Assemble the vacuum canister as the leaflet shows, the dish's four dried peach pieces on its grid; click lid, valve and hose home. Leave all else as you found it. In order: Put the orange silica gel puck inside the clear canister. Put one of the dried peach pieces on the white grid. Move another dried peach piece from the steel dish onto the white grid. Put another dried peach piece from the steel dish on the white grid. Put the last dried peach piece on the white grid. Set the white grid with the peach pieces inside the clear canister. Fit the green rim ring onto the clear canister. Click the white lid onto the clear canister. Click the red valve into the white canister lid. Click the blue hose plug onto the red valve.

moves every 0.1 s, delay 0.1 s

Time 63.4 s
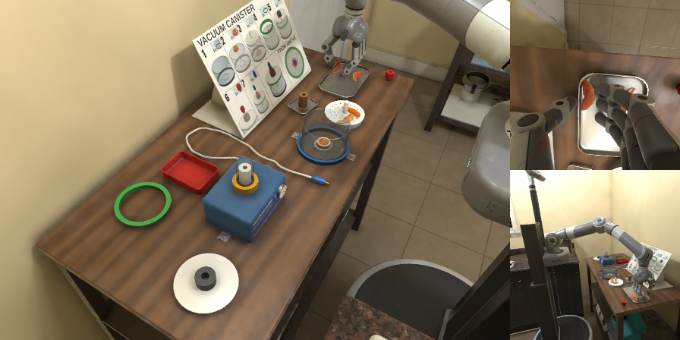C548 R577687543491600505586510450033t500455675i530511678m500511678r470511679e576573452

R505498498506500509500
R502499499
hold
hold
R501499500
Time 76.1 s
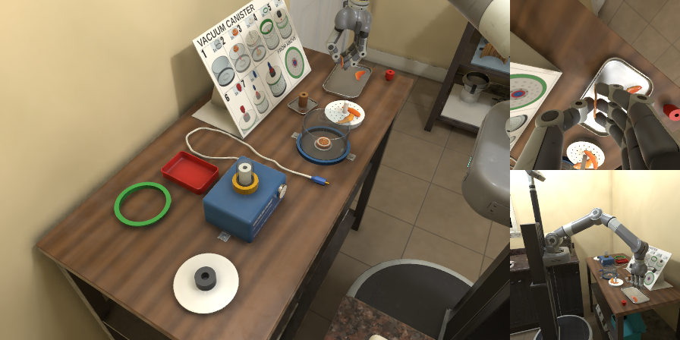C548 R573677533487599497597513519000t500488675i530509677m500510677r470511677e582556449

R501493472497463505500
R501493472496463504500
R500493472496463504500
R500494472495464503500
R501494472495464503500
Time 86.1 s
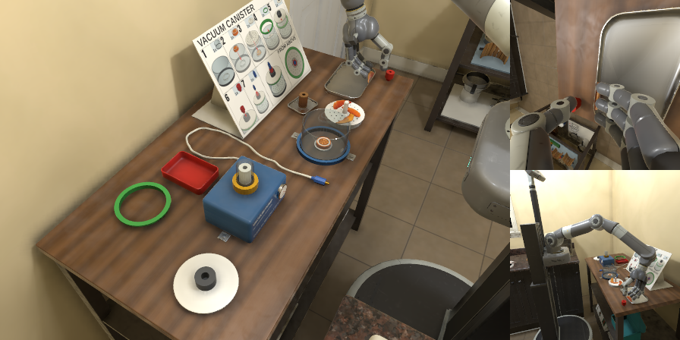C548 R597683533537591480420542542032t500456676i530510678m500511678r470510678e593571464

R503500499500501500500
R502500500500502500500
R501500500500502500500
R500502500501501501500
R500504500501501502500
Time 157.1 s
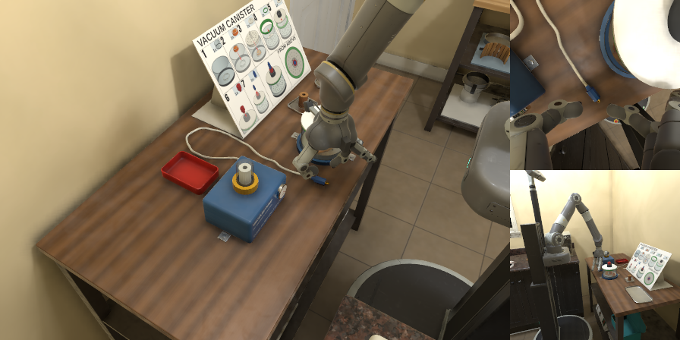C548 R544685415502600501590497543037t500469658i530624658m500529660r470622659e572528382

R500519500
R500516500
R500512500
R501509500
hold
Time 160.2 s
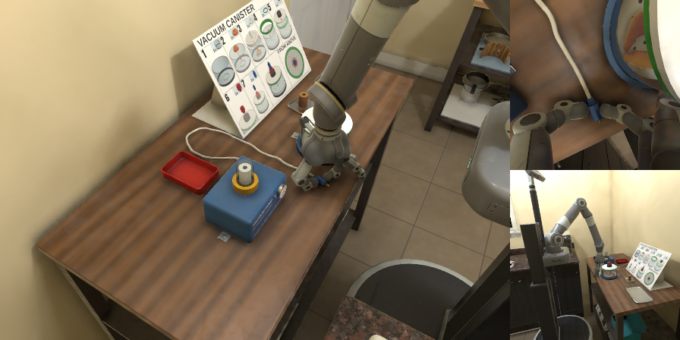C548 R544695416504600502591496542016t500478657i530612667m500517659r470609669e566535384

hold
R500502500t500506498i500497502m500491496r500495503
R500498499t500511495i500498501m500484491r500494503
R500493498t500514493m500479487r500493504
R501486497i500496502r500493504
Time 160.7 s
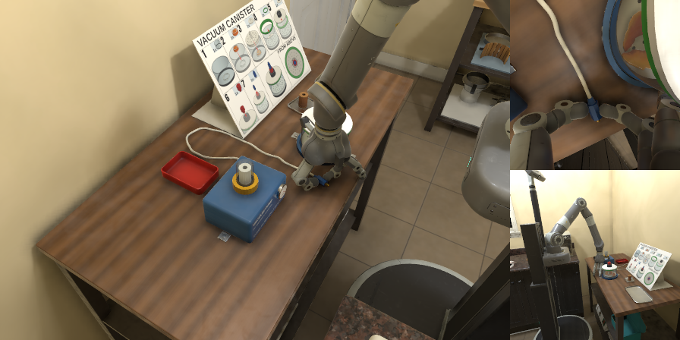C548 R544693415503600502590496543013t500479657i530610669m500516659r470604672e567533384

R502481497t500514493i500494504m500478488r500493503
R503479496i500493504r500495502
R502478495i500494504r500496502
R502481496r500497501
R502486497
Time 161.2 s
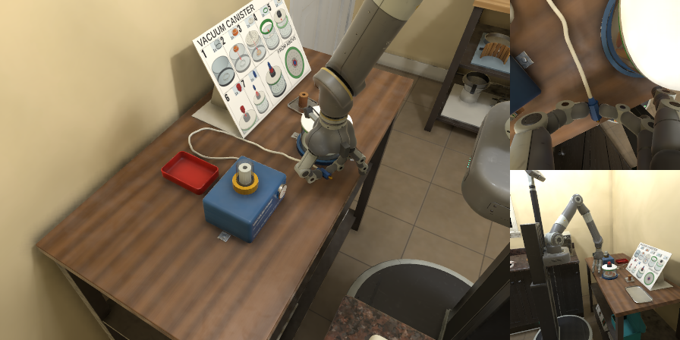C548 R545683413502600501590498543013t500479657i530603673m500516659r470596676e575525380

R501492499i500500499m500478487
hold
Ri500500499
Ri500495502
R500498500i500494503
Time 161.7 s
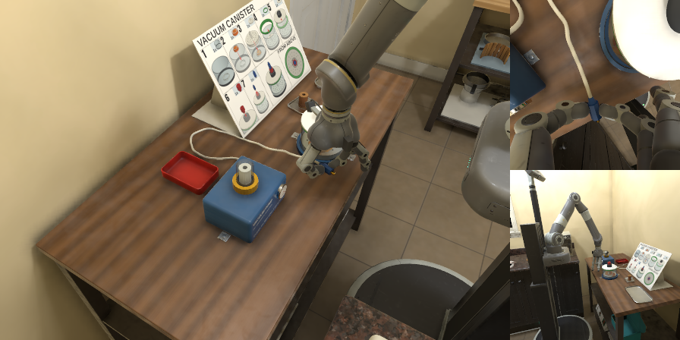C548 R545680413502600501590497543013t500479657i530601673m500516659r470594676e577524379

R498486501500498501500
R497472503500495502500
R496460505500492502500
R495456506500489502500
R493460510501484503500
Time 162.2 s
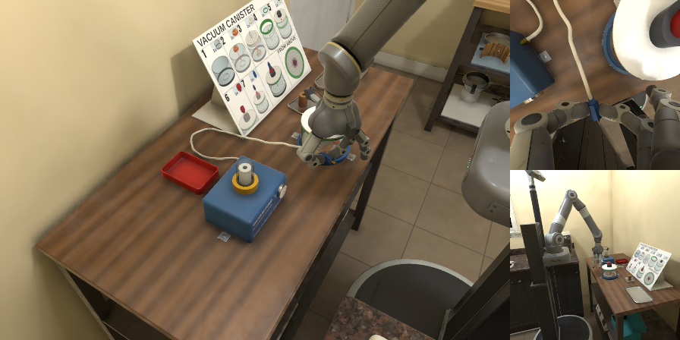C548 R543664415499600501585501553013t500479657i530596676m500515659r470594676e590515378

R492467513503479504500
R492474515504477504500
R492479515504477504500
R492484515504477506500
R493487515504477508500
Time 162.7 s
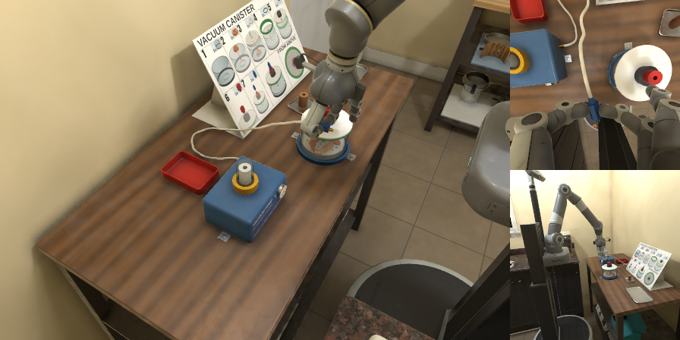C548 R539651422490599505558502581013t500479657i530596676m500515659r470594676e603509383

R494489516504478510500
R495491516503479511500
R497494514503482511500
R498496513502486510500
R499497512501487509500
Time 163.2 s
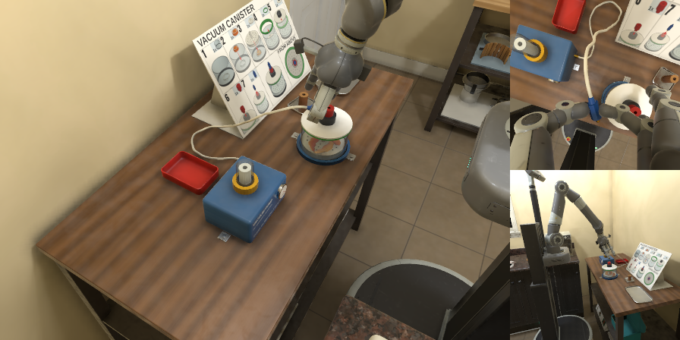C548 R536646430469595504522503597013t500479657i530596676m500515659r470594676e612507391

R499497511500489510500
R500497510500490510500
R501498509500490510500
R501499509499491511500
R501499510498491512500e502503521
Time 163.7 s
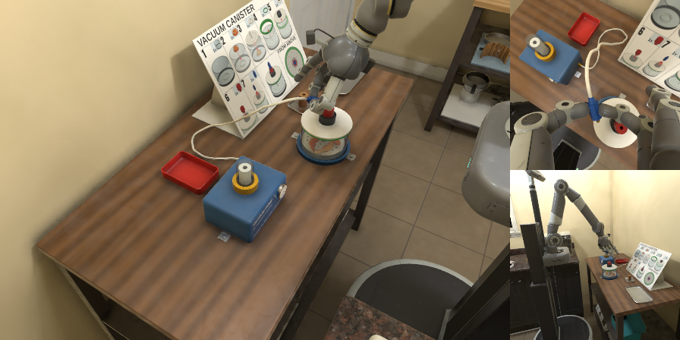C548 R535645435453588496501505600013t500479657i530596676m500515659r470594676e614507398

R502499511497491513500e501504524
R503500512497491514500
R504500513496491517500
R506501514494492519500
R510503515492494521500
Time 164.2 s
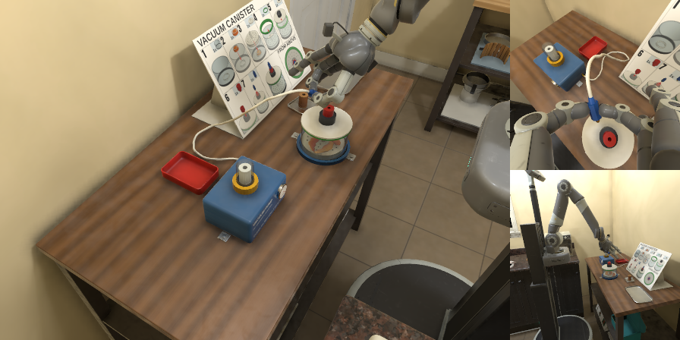C548 R536644442433572482483508598013t500479657i530596676m500515659r470594676e613511414

R513504514491497523500
R514505513490499523500
R515506511489499523500
R515508508488499523500
R514510506488500522500
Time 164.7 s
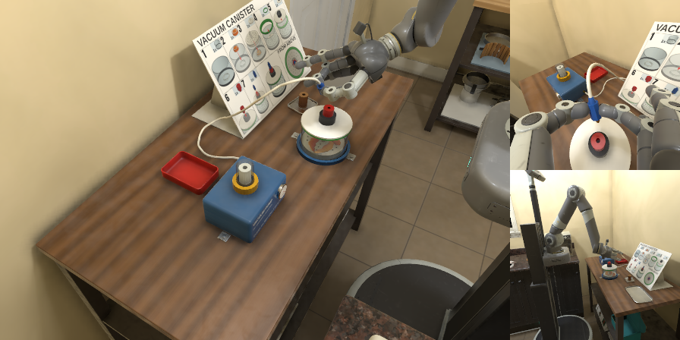C548 R543645449411535470474515595013t500479657i530596676m500515659r470594676e615529446

R513510504489500519500
R511509502491500516500
R507510501494500512500
R504511500496500507500
R501508499498500503500
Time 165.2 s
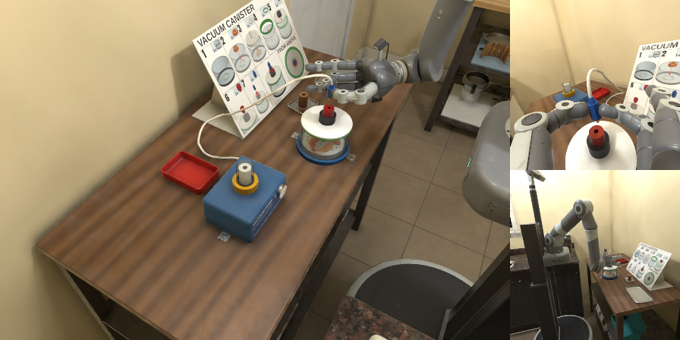C548 R548650451405503468469521593013t500479657i530596676m500515659r470594676e624551466

R500503498
hold
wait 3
R500500500
hold
hold
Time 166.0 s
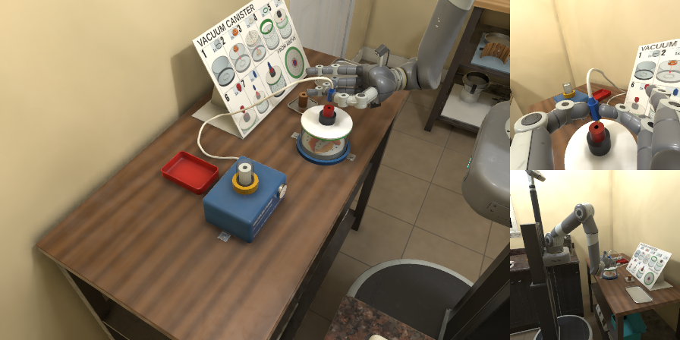C548 R548651451405501468469521593013t500479657i530596676m500515659r470594676e625552466

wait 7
R500503498
R500505496
R500506496
R501505498
R501503500
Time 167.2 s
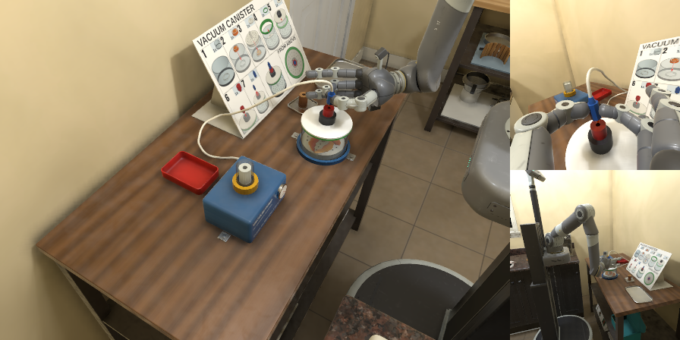C548 R548653449405501468469521593013t500479657i530596676m500515659r470594676e625555468

hold
hold
hold
R499501500
R499503499
R499504499
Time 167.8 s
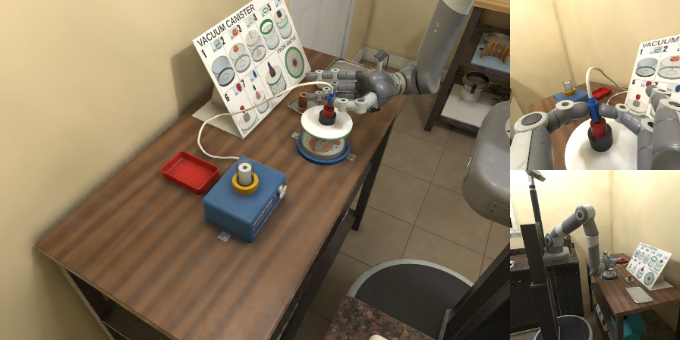C548 R548654449405501468469521593013t500479657i530596676m500515659r470594676e624556468

R500504500
hold
hold
hold
R500504499502500501500
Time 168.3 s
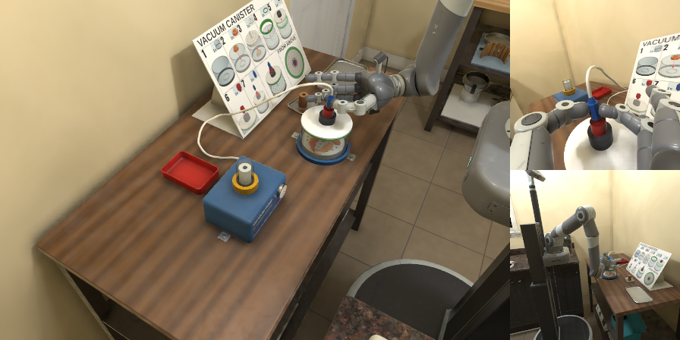C548 R548655449405501468469521593012t500479657i530596676m500515659r470594676e624556468

R500506499504500502500
R501507500503500501500t500515492i500499500m500479488
R501507499
R501508499
R500508498
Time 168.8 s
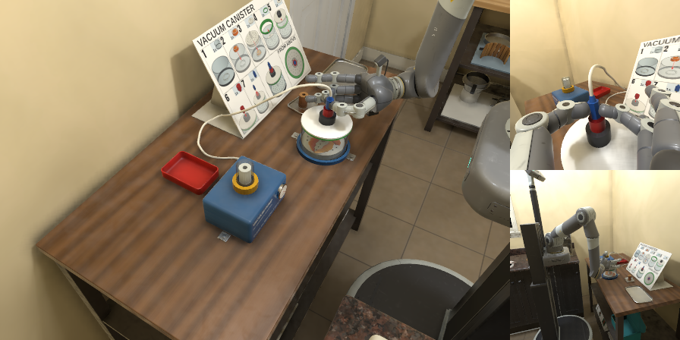C548 R548657449405501468469517593011t500481657i530594676m500515659r470594676e625559470

R500508498
R500509498
hold
hold
hold
R499510497
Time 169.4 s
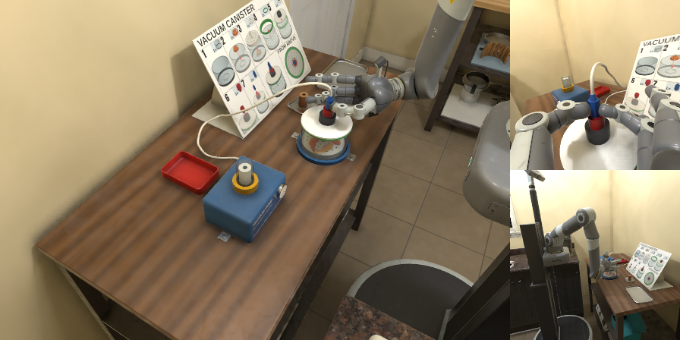C548 R548658450405501468469517593011t500481656i530594676m500515659r470594676e625559470

R499512497
hold
R499509497
R499504497
R499500497
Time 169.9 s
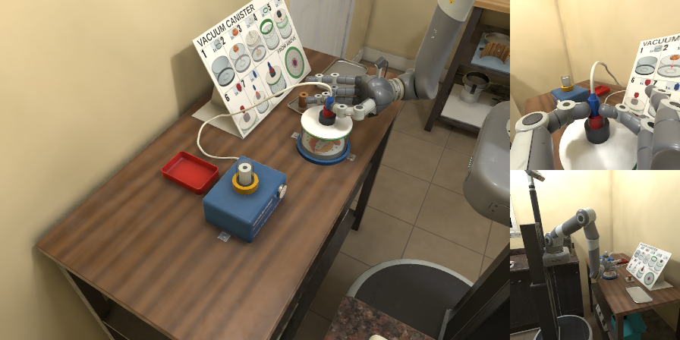C548 R548658450405501468469517594010t500481656i530594676m500515659r470594676e625559470

R499498497
R499498497
R499498498
hold
hold
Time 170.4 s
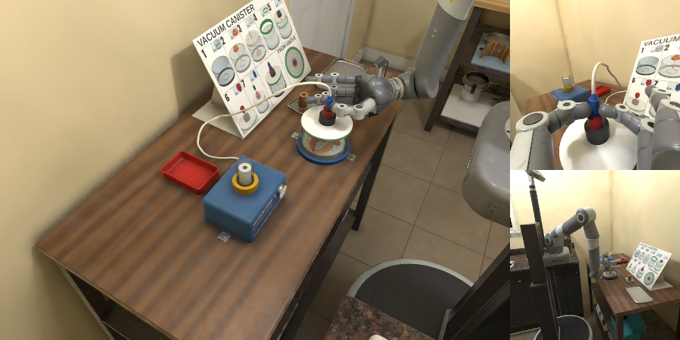C548 R548658449405501468469517593010t500482657i530594676m500515659r470594676e625559470

R500501499t500509495m500483491
R500503499t500503498m500494497
Rt500499500m500501500
Rt500498500m500502500
Rt500496500m500502500
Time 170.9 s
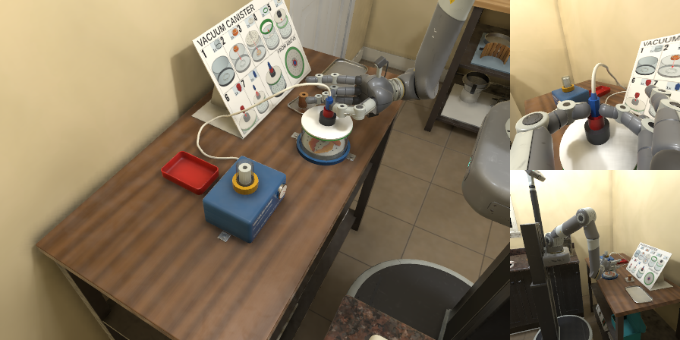C548 R548658449405501468469517593012t500481657i530594676m500517659r470594676e625559470

Rt500495500m500503500
Rt500487502i500514493m500513501r500514493
R501501500t500483505i500517491m500525506r500520489
R508499503t500483509i500517490m500527510
R517496507i500516489m500513508r500514490
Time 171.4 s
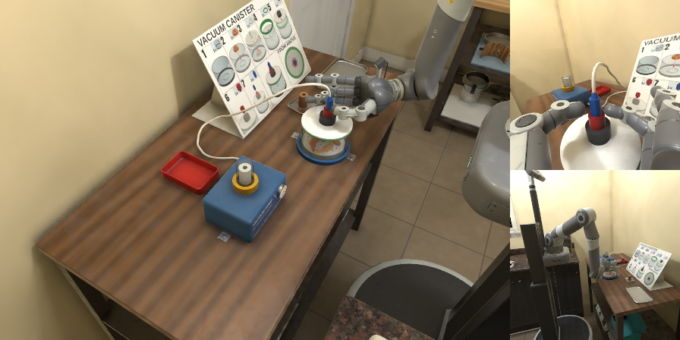C548 R548658449405501468469517593045t500467660i530608669m500535663r470609668e626559470

R523492510502499498500i500513490m500502504r500511491
R524489513505499495500i500509493m500496501r500509493
R521485516507498491500i500505496
R520483519510497488500r500503498
R518481520511497486500
